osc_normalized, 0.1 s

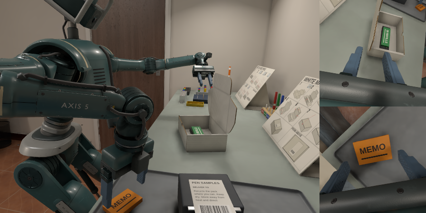R 257 -391 860, -13 11 -99, 65 76 -1, 94. L 597 216 1009, -1 -82 -57, -100 0 2, 40. Base. Camera 319 -783 1165, 4 96 -27, 100 -4 1

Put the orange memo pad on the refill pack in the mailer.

[-0.007, 0.008, -0.061, 0.000, 0.000, 0.000, -0.70, 0.000, 0.000, 0.000, 0.000, 0.000, 0.000, 0.28, 0.000, 0.000, 0.000]
